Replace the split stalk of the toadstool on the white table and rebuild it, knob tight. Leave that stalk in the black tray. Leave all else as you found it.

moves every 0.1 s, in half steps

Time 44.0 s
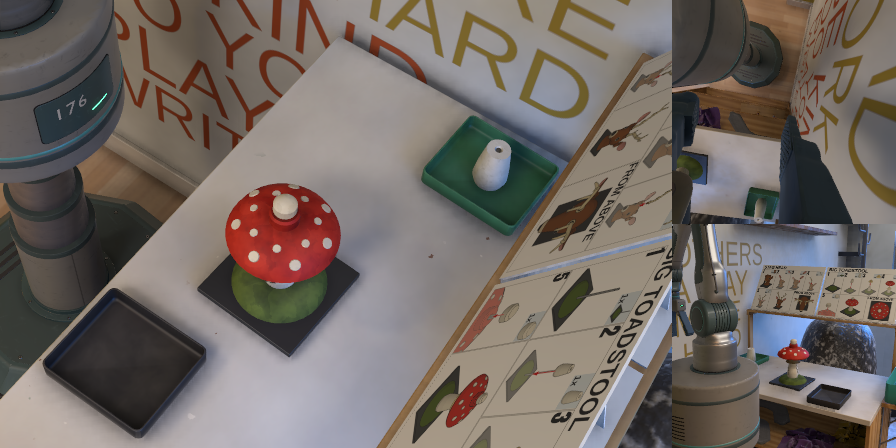C557 R472761564500600500562500578090e419626525

R497498500
E509497
E533489
E567479
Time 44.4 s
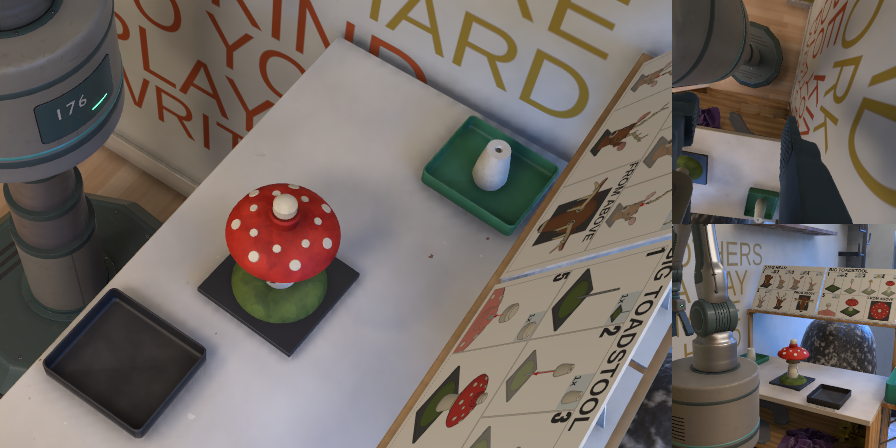C557 R472761564500600500562500578090e419626525

E600468
E623461
E632458
E624461
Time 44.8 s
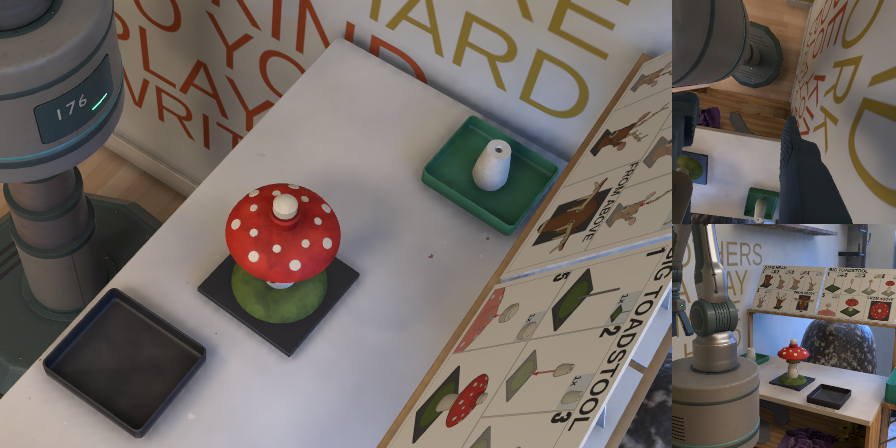C557 R472761564500600500562500578090e419626525

E601468
E565479
hold
hold
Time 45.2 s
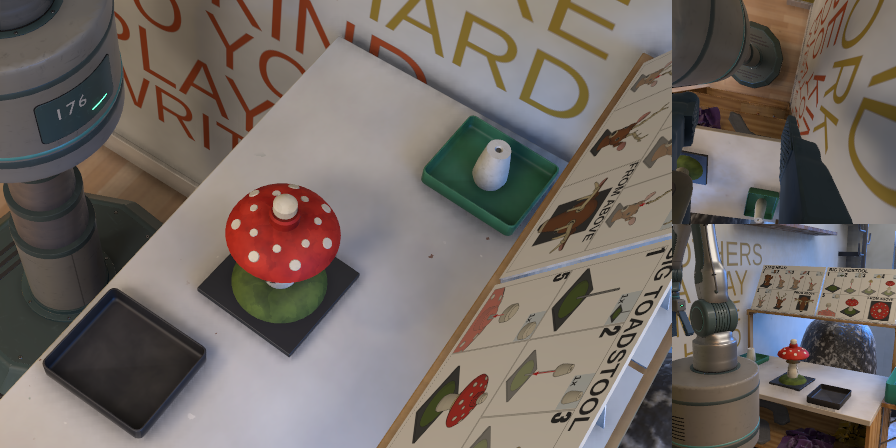C557 R472761564500600500562500578090e419626525

hold
hold
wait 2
R504498479500508500460
R511500453500516500500
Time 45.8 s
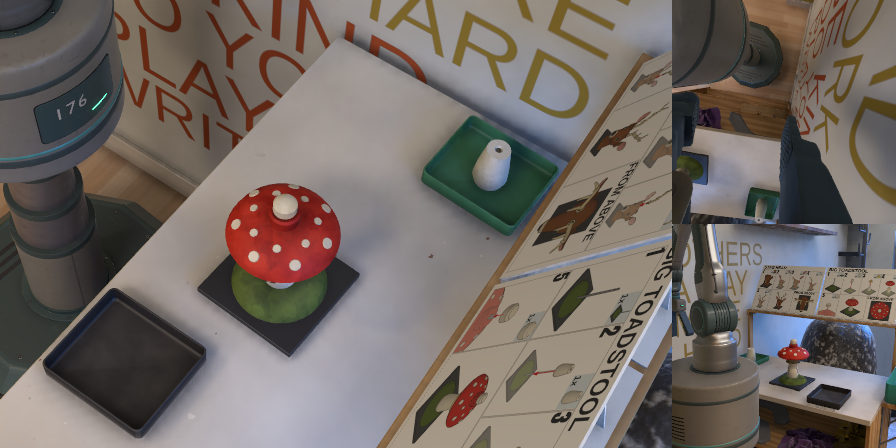C557 R472761563500600500564500577089e419626525

R520500425500526500500
R527500405500534500500
R532502388499540499500
R535502377498544499500
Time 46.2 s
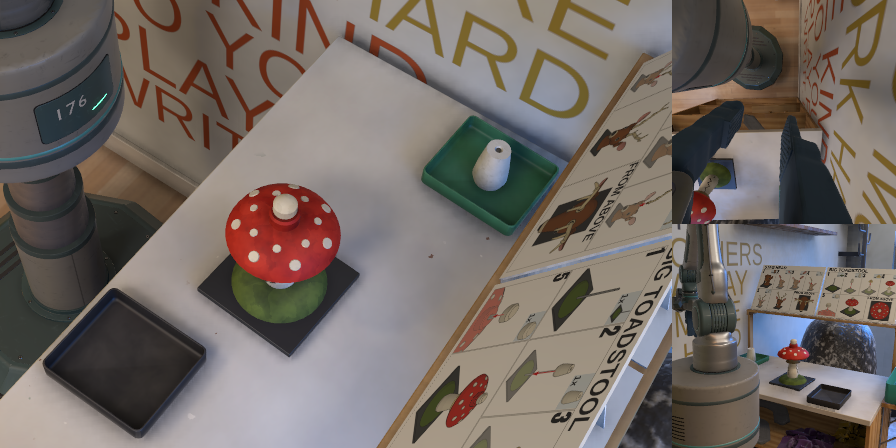C557 R478762544499600501580500560050e419626520

R538500371498548499500
R538500370497548498500
R537502371496546498500
R537502373496544499500
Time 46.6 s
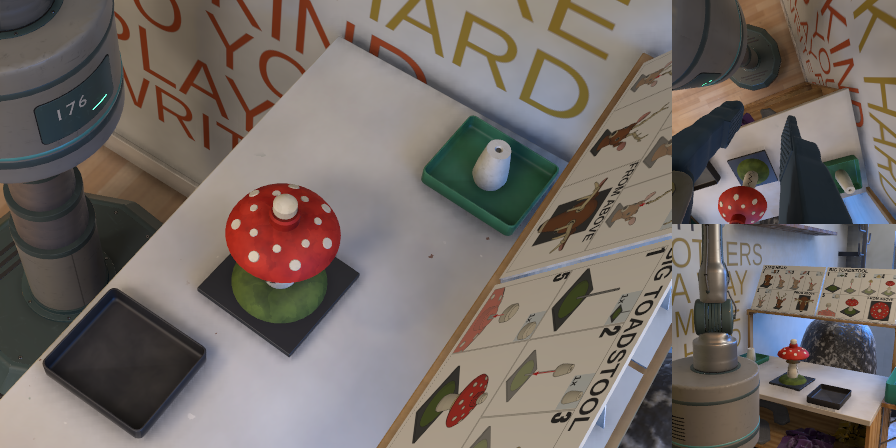C557 R486762517500600502596500529050e423626514

R537502371496542501500
R536500371496540499500
R538500370496538499500
R536500370496534500500
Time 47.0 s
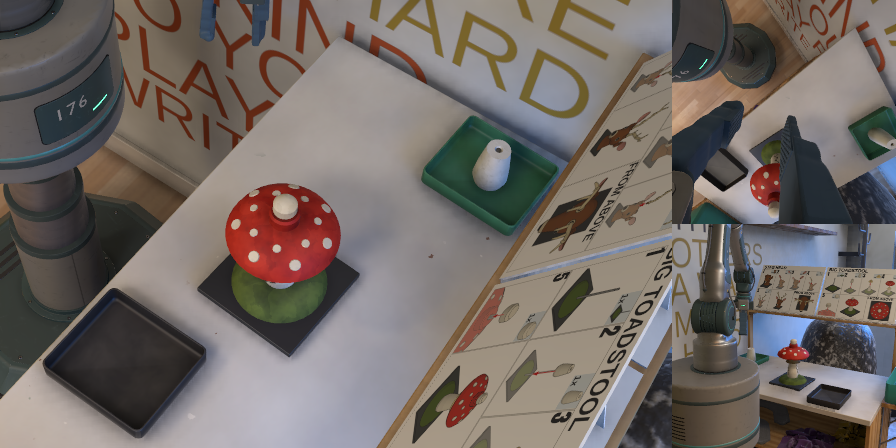C557 R495763490500600502600500500050e431629506

R537500372496530500500
R537500371496528498500
R539500372496526498500
R537502372496524499500
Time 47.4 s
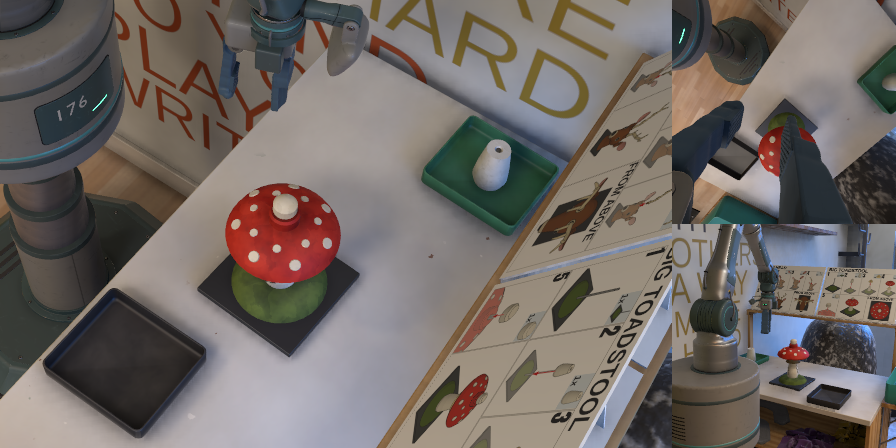C557 R503764463500600501598500479050e441633494

R536502377496522501500
R533500385498520501500
R528498408497514499500
R519498428497510499500
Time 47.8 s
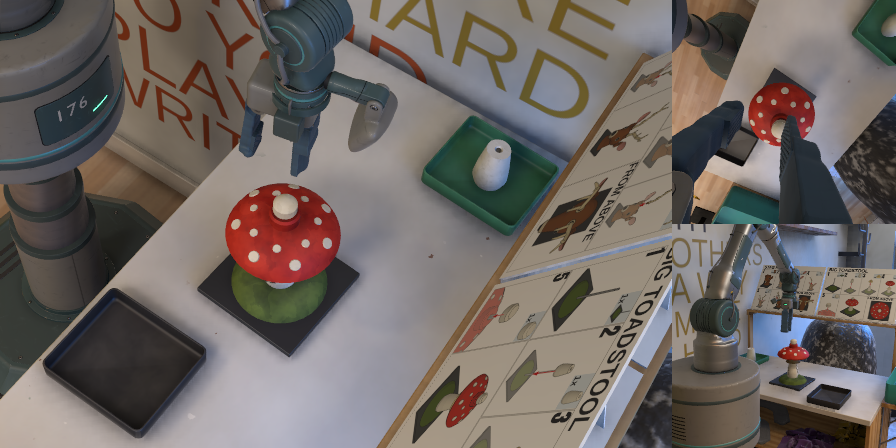C557 R510765439500600501594501465050e448640482

R514498448497506499500
R512500461497506499500
R506500478
R501502493
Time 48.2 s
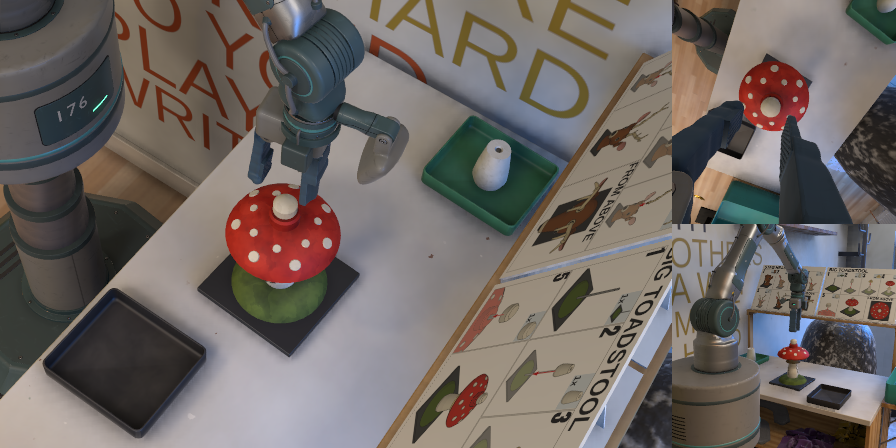C557 R513765430500600501592500461050e451644477

hold
hold
hold
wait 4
R497496503
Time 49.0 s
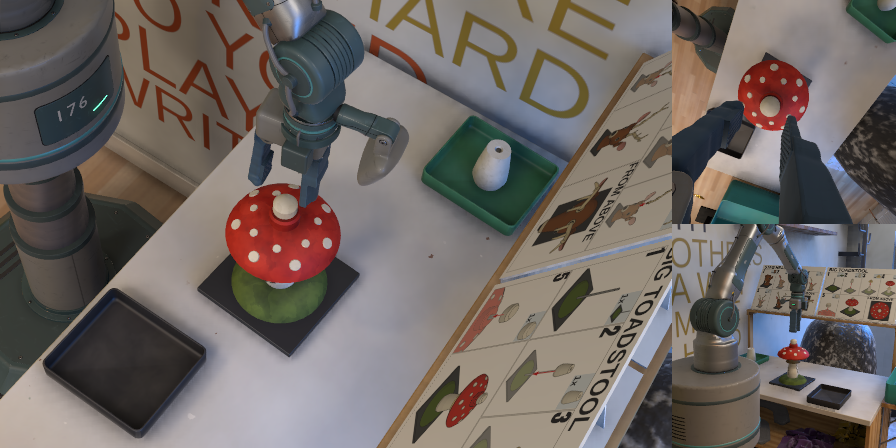C557 R513765430500600500592500461050e451644477

hold
hold
hold
R495514504
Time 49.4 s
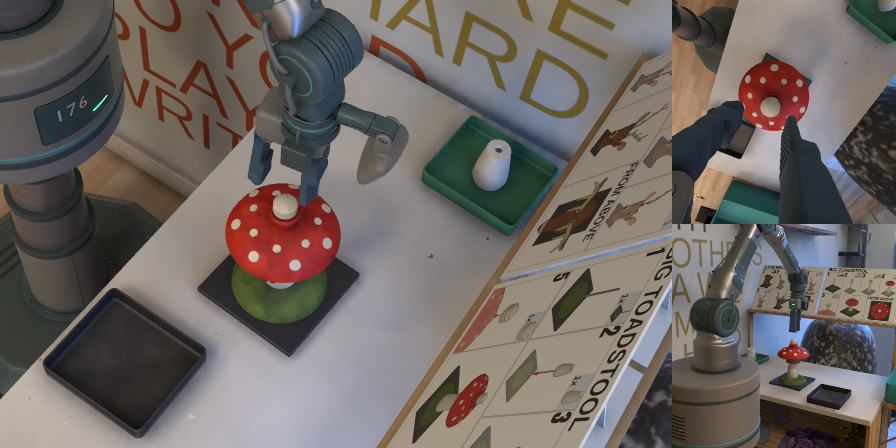C557 R513765430500600500592500461050e451644477

R495530509500498500500
R493542509
R495542509
R494540507
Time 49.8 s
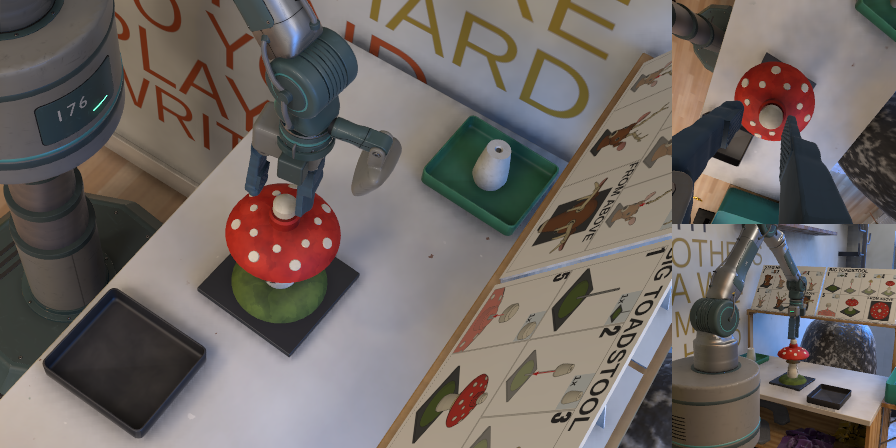C557 R512775432500600500593500462050e453646476

R495534504
R494522502
R493512503
hold
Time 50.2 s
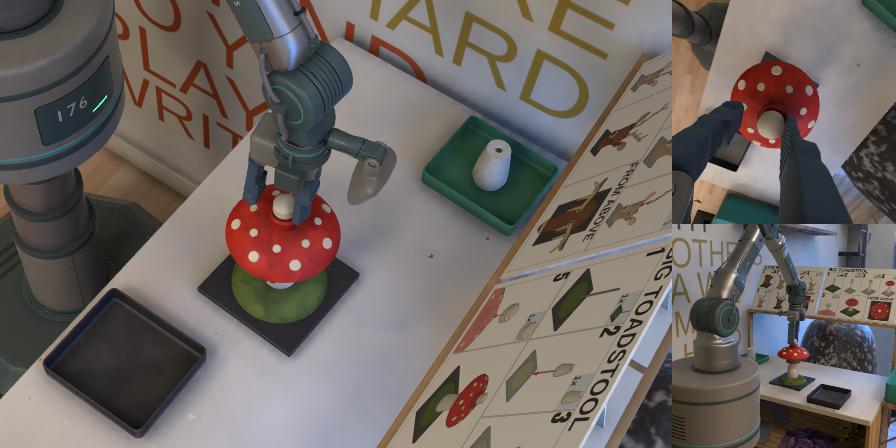C557 R511779432500600500593500462050e455648474

hold
R494498502500500500469
hold
hold
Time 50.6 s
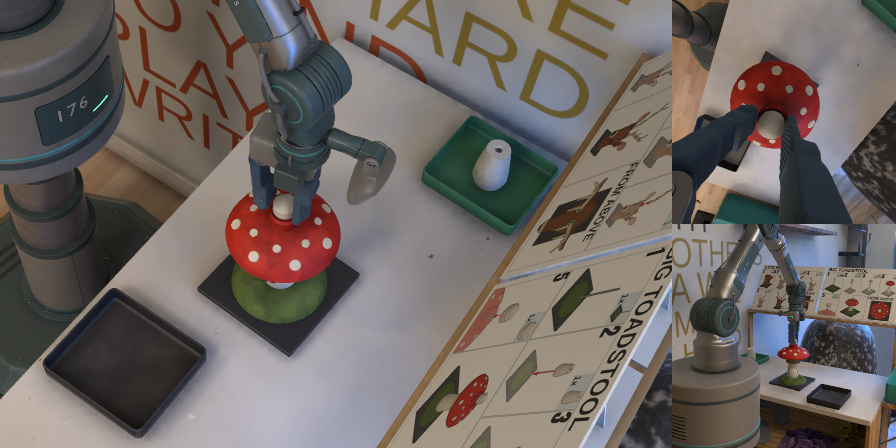C557 R511779432501600500593500462031e455648474

hold
hold
hold
R497498508499454503500
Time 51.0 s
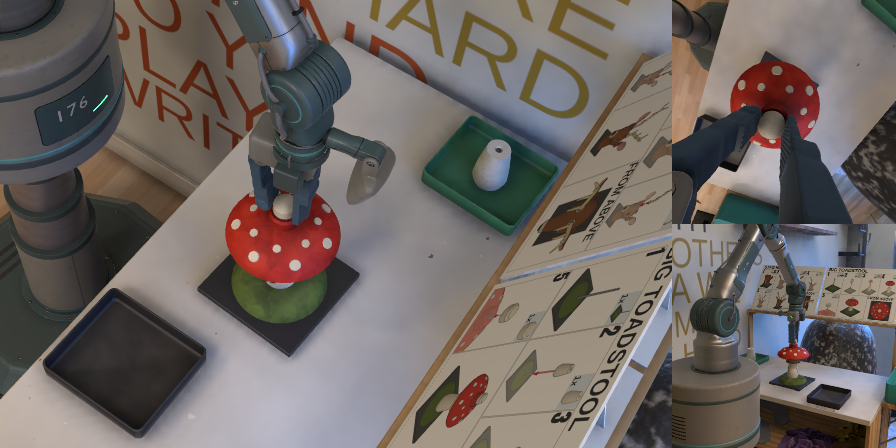C557 R511779432501600500594499465030e455648474

R498498516499406503500
R497498518501386502500
R493498518502386502500
R491498517502386502500
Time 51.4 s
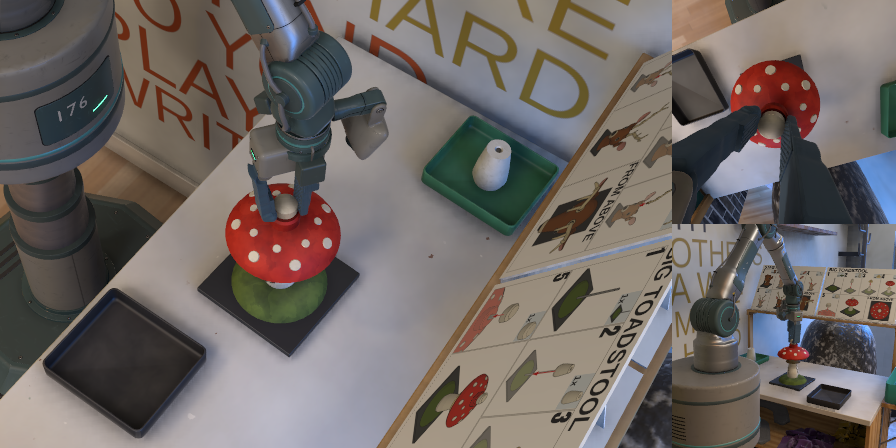C557 R511779435500600499589500545030e455647476

R487498517501386503500
R486498515501386503500
R483500511501386501500
R482500509501386502500
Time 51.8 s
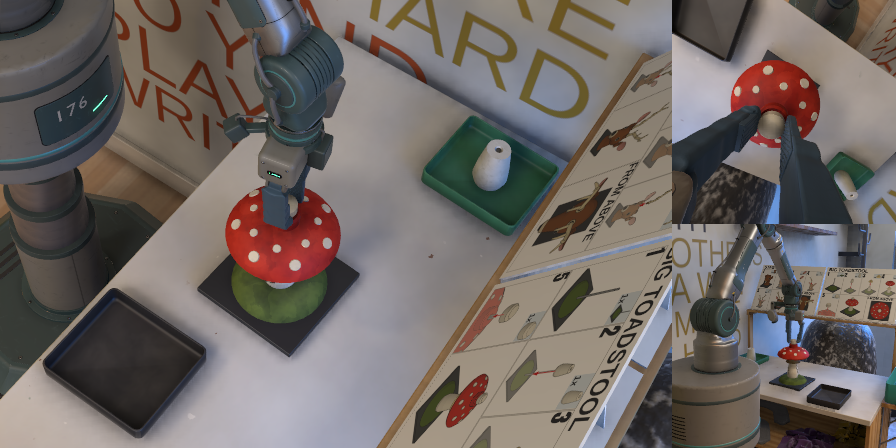C557 R509779437501600500525500597030e454646477

R481500507501386502500
R480500503500386502500
R480500501500386502500
R482500497499386502500
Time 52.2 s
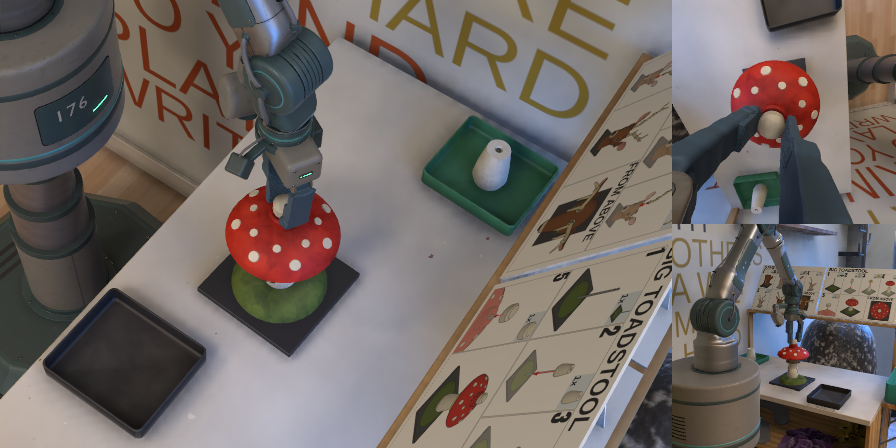C557 R506779437500600500444500583031e452645477

R482500495499386502500
R485500493499386502500
R488498492500386500500
R490498489500386500500
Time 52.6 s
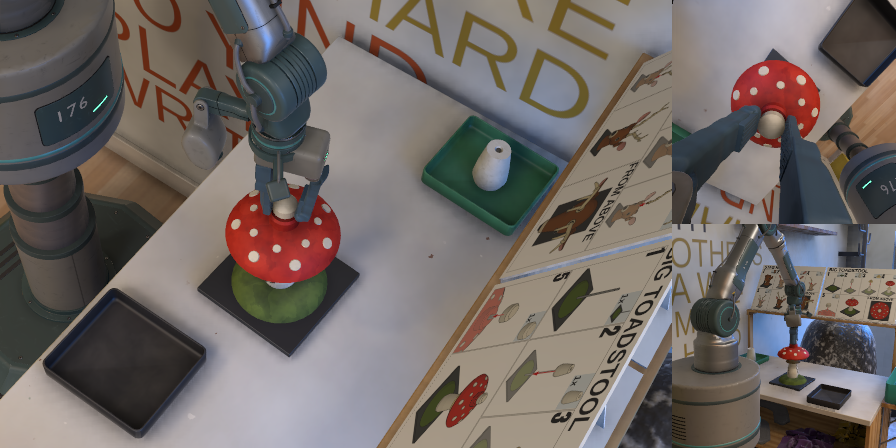C557 R504779434500600501401500514031e451645476

R493498489498386500500
R498498490498384500500
R500498490500392500500
R498498495500432500500
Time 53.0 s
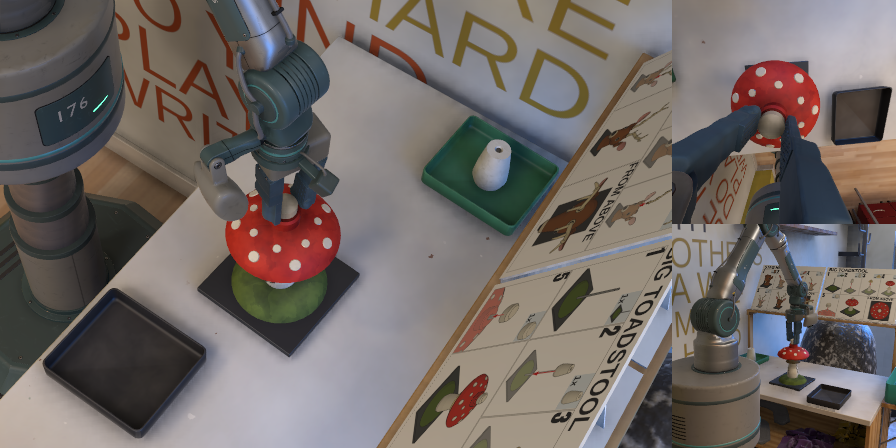C557 R505779431499600500420500439031e452646474

hold
R495500503500496500500
hold
R495500503500500500512
hold
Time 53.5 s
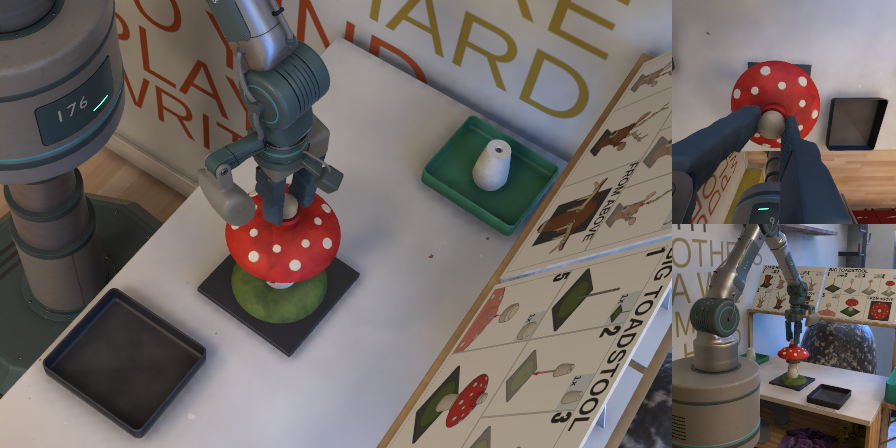C557 R505779431500600500423500436031e452646474

hold
hold
R499496502500508500500
R493496505500546500500
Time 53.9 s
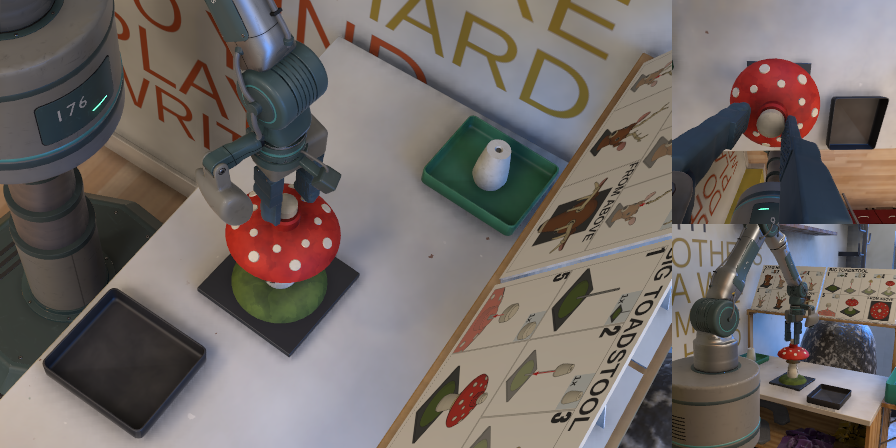C557 R504779431500600500422500438043e452646474

R487496510500588500500
R489498514500608500500
R496498518500612500500
R503498519500614500500
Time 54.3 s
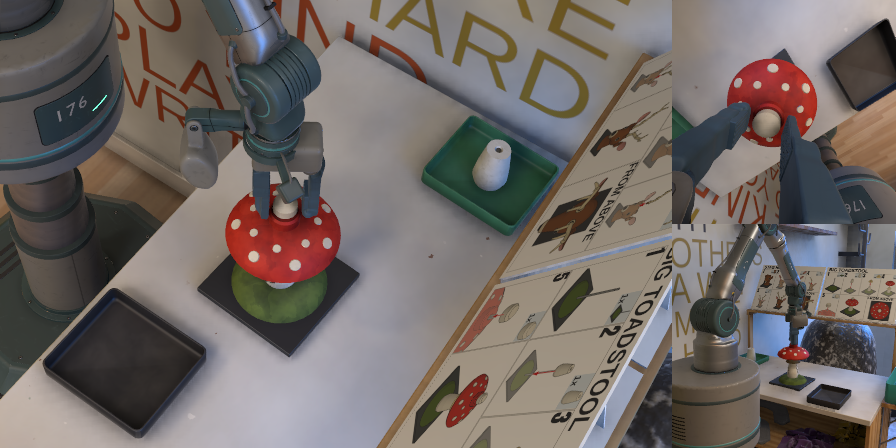C557 R502779434500600500400500505043e451644475

R507498518500614500500
R509498516501614502500
R510496515501612502500
R515496511500612500500
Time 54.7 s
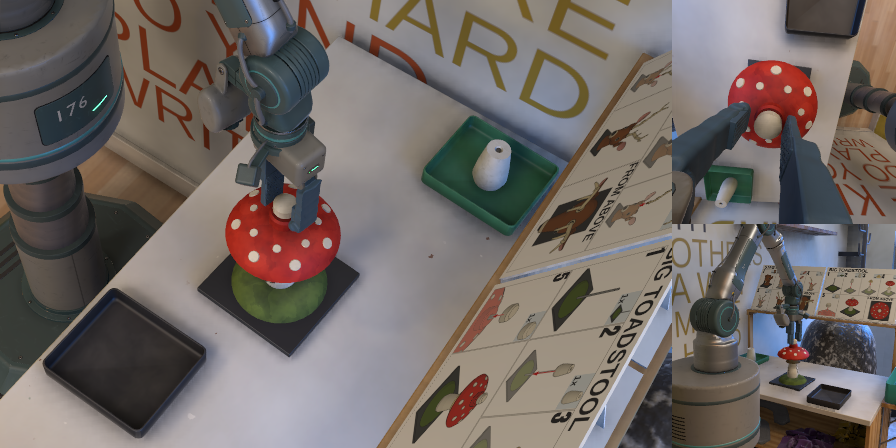C557 R505779437499600500437499578043e452644477

R515498510498612499500
R515498505500614500500
R516498502500614500500
R516498497500612500500
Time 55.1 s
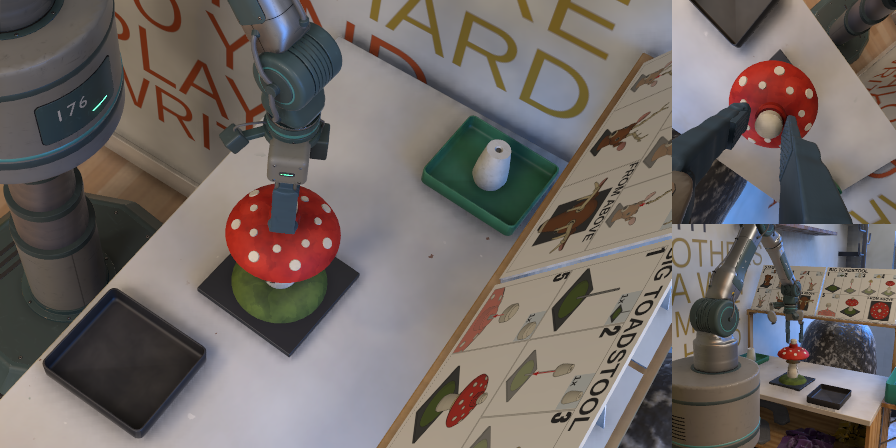C557 R508779438499600500516500599043e454645477

R515498493500612500500
R513498490500614500500
R511498488499614498500
R505498486499612499500
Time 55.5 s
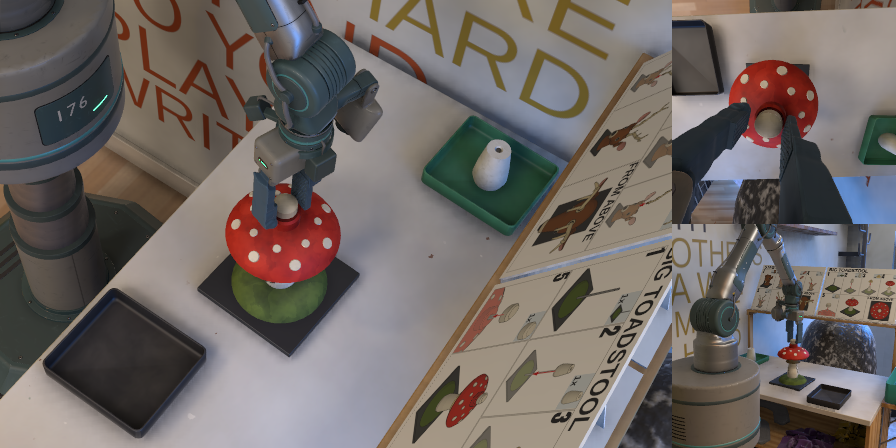C557 R512779436499600500584501554043e456647476

R502498485500612500500
R500496483500612500500
R497496481498612500500
R493496482498612500500
